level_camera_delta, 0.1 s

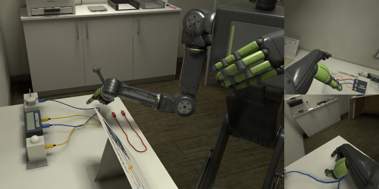R -212 665 1267, -71 66 25, 44 13 89, 31, tips 15 15 125, 15 79 125, 7 44 74, -10 40 66, -22 39 59. L 187 226 589, -66 64 39, 62 17 77, 96, tips 15 12 123, 21 -106 124, 4 -106 125, -13 -107 122, -28 -104 102. Base. Camera 719, 1 45 89, 100 -2 0

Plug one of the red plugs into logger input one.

R531497478492527489501t500500500i500500500m500500499r500500499l500500500 L500500500 B500500500
